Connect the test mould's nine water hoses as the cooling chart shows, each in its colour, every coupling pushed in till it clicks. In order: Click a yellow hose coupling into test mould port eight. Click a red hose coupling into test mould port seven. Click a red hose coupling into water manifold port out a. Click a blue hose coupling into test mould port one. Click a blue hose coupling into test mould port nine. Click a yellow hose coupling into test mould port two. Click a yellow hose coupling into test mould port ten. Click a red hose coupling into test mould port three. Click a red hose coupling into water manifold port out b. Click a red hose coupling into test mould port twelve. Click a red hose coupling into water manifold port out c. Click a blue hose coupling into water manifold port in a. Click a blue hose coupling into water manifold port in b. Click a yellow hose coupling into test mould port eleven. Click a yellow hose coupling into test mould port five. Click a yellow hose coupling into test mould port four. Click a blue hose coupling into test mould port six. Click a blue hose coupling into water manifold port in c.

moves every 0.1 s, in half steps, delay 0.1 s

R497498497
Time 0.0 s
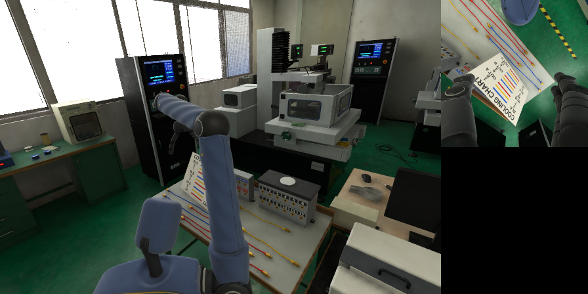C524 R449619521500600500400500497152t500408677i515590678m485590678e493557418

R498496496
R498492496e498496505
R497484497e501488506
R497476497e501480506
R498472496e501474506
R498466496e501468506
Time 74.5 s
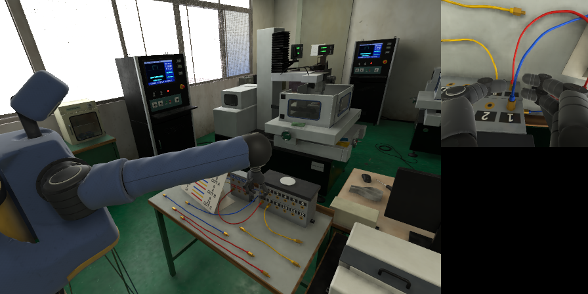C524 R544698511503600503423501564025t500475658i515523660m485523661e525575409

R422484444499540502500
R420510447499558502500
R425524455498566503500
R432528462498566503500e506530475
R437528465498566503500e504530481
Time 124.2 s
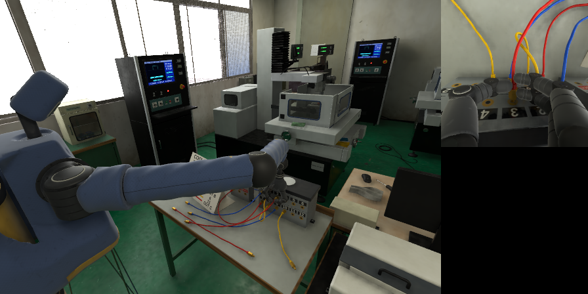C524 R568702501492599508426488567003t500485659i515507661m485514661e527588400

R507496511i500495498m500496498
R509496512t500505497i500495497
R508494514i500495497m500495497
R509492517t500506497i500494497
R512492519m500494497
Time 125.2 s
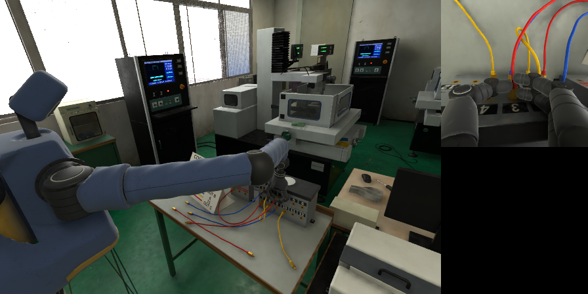C524 R570702503491599508427488567003t500485659i515506661m485514660e526589404

Rt500510495i500492495
hold
Rt500511494i500491495m500491495
R494494499501500498500
Rt500512493i500490494
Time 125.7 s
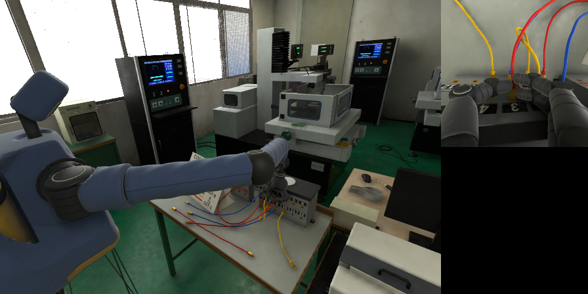C524 R570702503491599508426488567002t500485659i515506661m485514661e526589404

Rm500490494
Rt500513493m500489494
Ri500489494
Rt500513492i500489493m500488494
Rt500514491i500488493m500488493
Rt500515491m500487493
R496496500i500488492
Rt500516490i500487492m500486492
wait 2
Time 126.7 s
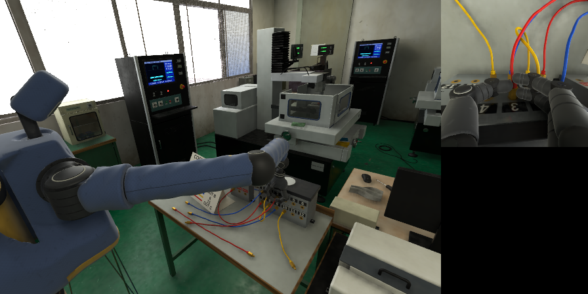C524 R570702503492599508426488567001t500486659i515505661m485514661e526589403

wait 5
Rt500514491i500490493m500488493
Rt500505495i500501496m500496496
Rt500494499i500513499m500506498
Rt500490501i500517499m500509499
Rt500489502i500516500m500510500
R498496499t500494500i500509500m500506500
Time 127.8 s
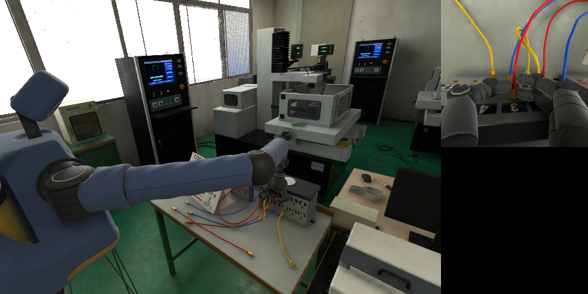C524 R570702503492599508426488567012t500481658i515515660m485518659e526589403

Ri500503500m500502500
hold
R491496495
R483496485
R473490472
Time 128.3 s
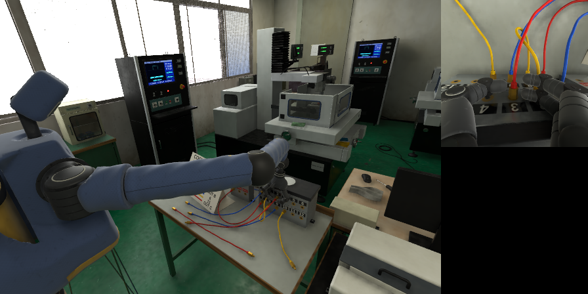C524 R570702503492599508426488567026t500475658i515523660m485523660e527589402

R465484461
R453470453502498501500e504470446
R437456450499492502500e505454438
R417458460500482500500e500462449
R397484478497470501500e498470476
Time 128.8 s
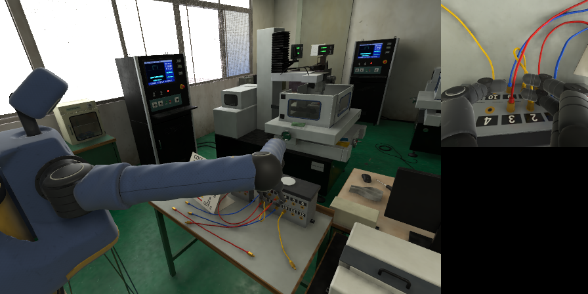C524 R560696493492599509425488565026t500475658i515523660m485523660e528582387

R390500497497458501500e498470503
R385518508497448501500
R386524511498440499500
R387524509498436496500
R388520508499434497500e498500538
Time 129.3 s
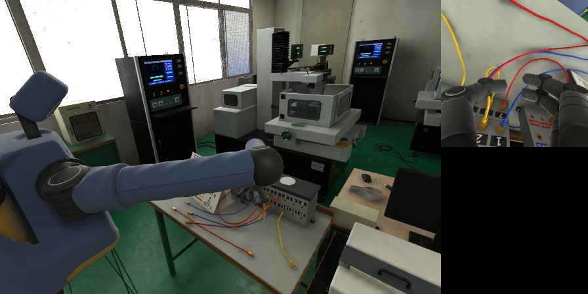C524 R532698491492600504405491531026t500475658i515523660m485523660e528577385

R390520509499432497500e497494545
R391520511499432497500
R394522509499432497500
R396520510501432498500
R394520509501432498500e495502548
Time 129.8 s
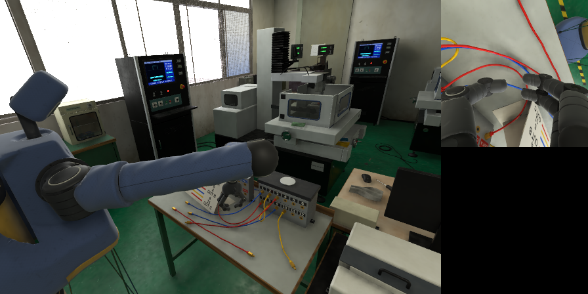C524 R504704493495600499405495470026t500475658i515523660m485523660e527576397

R393520508502432497500e495514548
R390520509504434498500
R387522509503436499500
R387522509503438499500
R387524509503442499500
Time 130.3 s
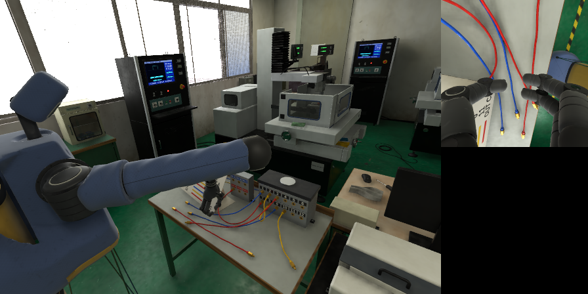C524 R477710495499600499440498420025t500475658i515523660m485523660e524578412

R390524509503450499500
R395528507503460499500e476524574
R405534506502472501500e476530572
R429538506502484501500e481532554
R460534504e492532525
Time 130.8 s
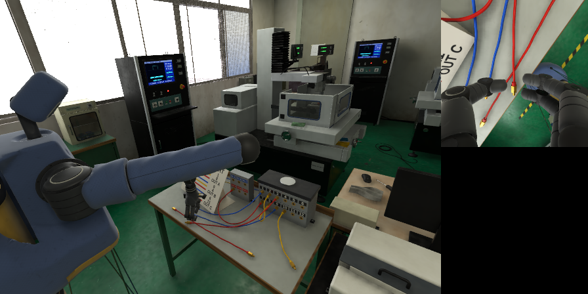C524 R449718497500600500477500403025t500475658i515523660m485523660e518584432

R482526499500498500500
R494508499
hold
hold
hold
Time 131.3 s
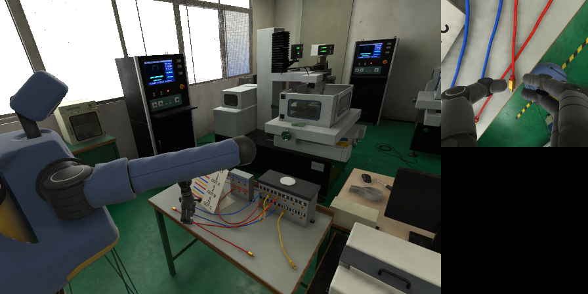C524 R444724498500600500481500402025t500475658i515523660m485523660e516588437

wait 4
R498500499
hold
hold
hold
R496510502
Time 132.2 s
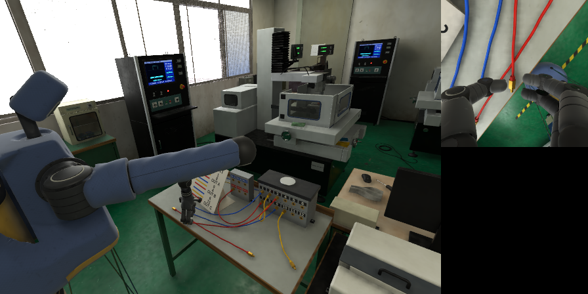C524 R444724498500600500481500402025t500475658i515523660m485523660e517588437

R498522503
R498534503
R500536504
R497532501
R498520499
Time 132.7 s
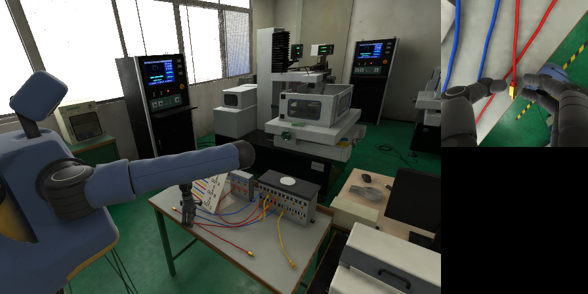C524 R444731499500600500481500402025t500475658i515523660m485523660e516593438

R497508501
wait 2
Rt500500501
Rt500505500i500496500m500496500
Rm500495500
Rt500505500i500495500
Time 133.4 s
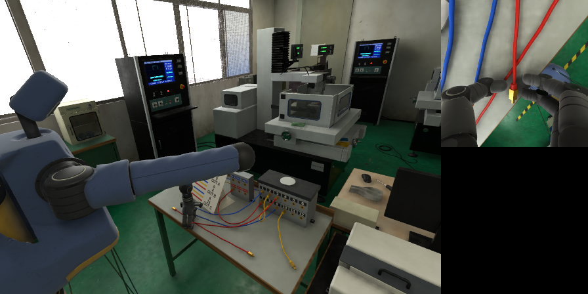C524 R444734499500600500481500402024t500476658i515523660m485523660e516596438

Ri500495500m500495500
Rt500502500i500496500m500495500
Rt500503500i500495500m500495500
Rt500503500i500495500m500495500
Rt500504500m500495500
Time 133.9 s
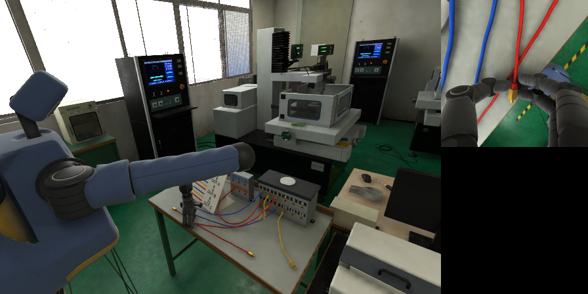C524 R444734499500600500481500402012t500481658i515516660m485515660e516596438

Rt500499500i500495500m500501500
Ri500495500
Ri500495500
Ri500495500
Ri500495500
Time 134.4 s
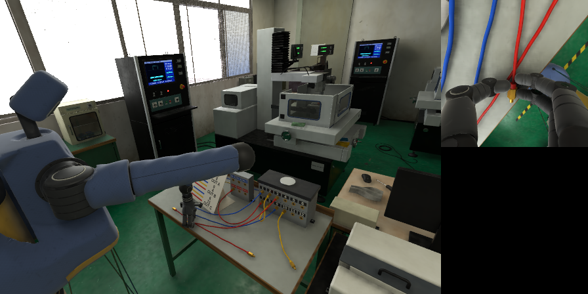C524 R444734499500600500481500402008t500481658i515509660m485515660e516596438

Ri500495500
Rt500504499i500498499m500498499
Rm500497499
R498496499t500504499
R498486499t500504499i500498498m500497499
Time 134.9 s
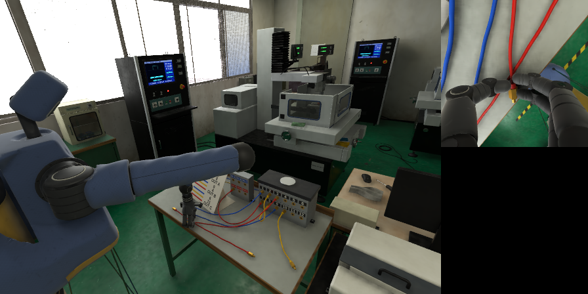C524 R444734499500600500481500402005t500482658i515506660m485515660e516596438

R498474499m500497499
R497454501500504500500t500504499i500497498m500496499e505470491
R497434501499508502500t500505498i500496498m500496498e507454488
R501414498496520502500m500495498
R510400495493534503500t500505497i500495497
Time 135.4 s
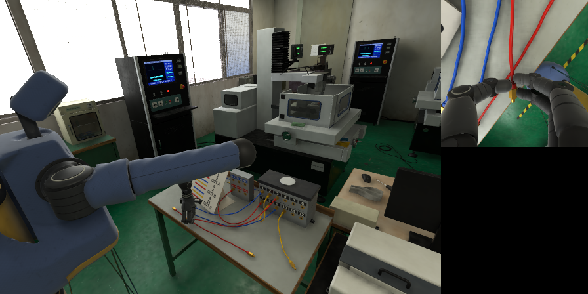C524 R444725499500600501478500402004t500484658i515506660m485514660e517589437

R530402485492544502500t500506497i500494497m500494497
R553418474491552504500e523452427
R575446464491558507500t500507497m500493497e528472403
R590470458492562509500i500494496e532490384
R597488455491566511500t500508496i500493496
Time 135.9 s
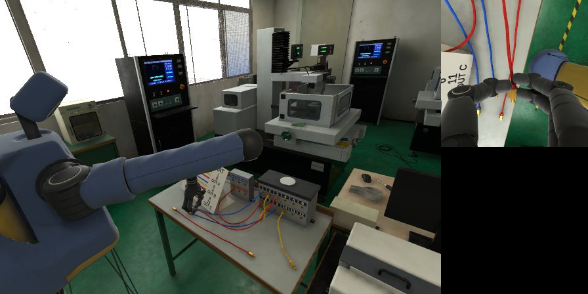C524 R455704494495600496441494420003t500484658i515506660m485514660e522576421

R597496458492568509500t500509496m500492496
R597500467494566510500t500509495i500492496
R596498483497566510500m500491496e511516404
R594498510498566511500t500510494i500491495m500490495e505516433
R589496535498566511500e504522458
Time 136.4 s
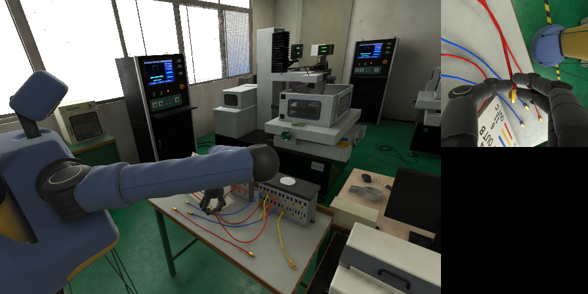C524 R481703485482598497407482468002t500485659i515505661m485514661e528579392

R579498559501566510500t500511494e503522483
R570498574502566508500i500490494m500489494
R562498584504564509500t500512493
R558500586505562508500m500488494
R558500591506556506500
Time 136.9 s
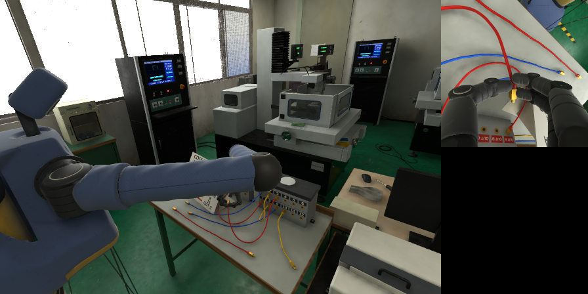C524 R502703500474596510408472526001t500485659i515505660m485514661e528585389

R551508589507550504500t500513492i500489493e498528534
R542520593508542502500e497534545
R531532596506532501500t500515492i500488493m500487493e492538560
R517542596504518500500e488538582
R504550594t500515491m500486493e482536592
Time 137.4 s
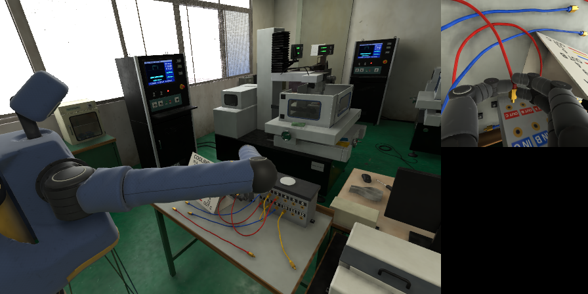C524 R516707525476594525428466560001t500485659i515504660m485513661e527593400

R485548580i500488492
R470538561
R467530539i500487492
R472516523
R487506511
